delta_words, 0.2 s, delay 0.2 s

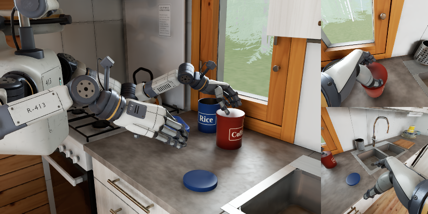R -7 297 679, 27 80 54, 95 -13 -28, 96, tips 15 -12 123, 21 103 125, 4 106 126, -12 107 122, -28 104 103. L 263 376 1098, 51 80 -31, -66 13 -73, 66, tips 15 -7 125, 21 -87 125, 4 -88 125, -12 -89 122, -27 -90 109. Camera 534, -1 32 95, 100 2 0

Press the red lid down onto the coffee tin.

Rt500500500i500503499m500500500r500500500l500501500 L left 2 down 23 away 1 tipaway 0 open 1t500500500i500500500m500500500r500500500l500500501
